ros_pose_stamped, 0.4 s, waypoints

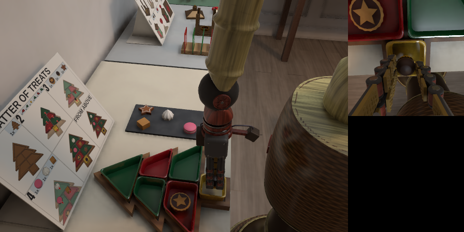R 312 196 860, -7 -2 -100, 26 -97 0, 31. Camera 226 685 1481, 30 -70 -65, -92 -40 1
pose: {position: {x: 0.3123, y: 0.1959, z: 0.8596}, orientation: {x: 0.991, y: 0.130, z: -0.039, w: 0.007}}
gripper: {position: 0.0311}

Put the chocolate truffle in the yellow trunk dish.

pose: {position: {x: 0.3133, y: 0.1961, z: 0.8359}, orientation: {x: 0.991, y: 0.125, z: -0.039, w: 0.008}}
gripper: {position: 0.0282}
